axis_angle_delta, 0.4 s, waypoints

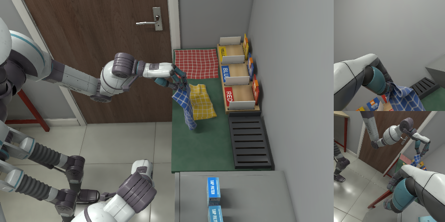R 613 -240 190, 0 0 -100, 0 100 0, 36, tips 21 30 153, 30 86 154, 6 86 155. L 748 143 285, 65 -5 -76, -75 7 -66, 0, tips 17 -45 154, 26 -61 154, 6 -60 154. Base. Camera 781 -649 1125, -8 62 -78, 100 3 -8

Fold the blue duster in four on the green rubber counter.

right position: 0.0 0.0 0.0; gripper: 3.6; thumb: 0.0 0.0 0.0; index: 0.0 0.0 0.0
left position: -4.8 -5.1 -1.1; rotation: -0.08 -0.99 -0.07 4.7; thumb: 0.7 -2.9 -1.1; index: 0.3 1.6 -0.7; middle: 0.1 0.7 -0.4
base: 0.0 0.0 0.0
